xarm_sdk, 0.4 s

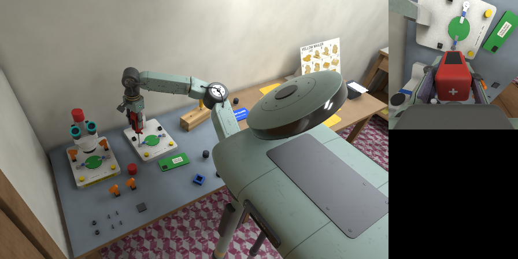R 735 227 195, 0 0 -100, -93 -36 -1, 41. Base. Camera -162 492 1036, 60 -40 -69, -50 -86 6
arm.set_servo_cartesian([735.3, 227.4, 195.0, -179.7, 0.1, -69.1])
arm.set_gripper_position(293)
base.move(0.0, 0.0, 0.0)

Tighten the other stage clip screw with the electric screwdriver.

arm.set_servo_cartesian([735.8, 226.2, 189.0, -180.0, -0.2, -70.2])
arm.set_gripper_position(226)
base.move(0.1, 0.0, 0.0)
